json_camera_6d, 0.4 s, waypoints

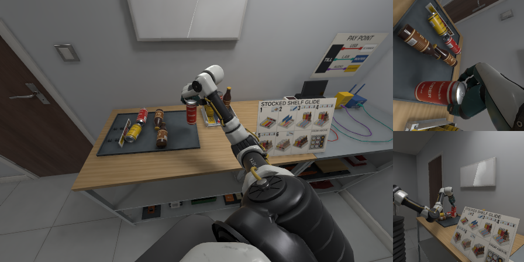R -29 -148 703, 8 34 94, -98 -16 14, 34, tips 15 13 124, 16 79 125, 7 45 63, -10 43 56, -22 42 51. Base. Head -40 43. Camera 602, 2 -71 -70
{"arm": {"position": [-0.029, -0.148, 0.703], "rotation": [-0.199, 0.927, -0.318, -0.977, -0.162, 0.137], "gripper": 0.034, "thumb": [0.015, 0.013, 0.124], "index": [0.016, 0.079, 0.125], "middle": [0.007, 0.045, 0.063], "ring": [-0.010, 0.043, 0.056], "little": [-0.022, 0.042, 0.051]}, "base": [0.000, 0.000, 0.000], "head": [-0.698, 0.749]}

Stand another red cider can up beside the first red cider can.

{"arm": {"position": [0.049, -0.189, 0.746], "rotation": [-0.359, 0.890, -0.281, -0.920, -0.285, 0.270], "gripper": 0.020, "thumb": [0.017, 0.043, 0.118], "index": [0.019, 0.050, 0.118], "middle": [0.007, 0.044, 0.062], "ring": [-0.010, 0.043, 0.056], "little": [-0.021, 0.042, 0.051]}, "base": [0.000, 0.000, 0.000], "head": [-0.696, 0.749]}
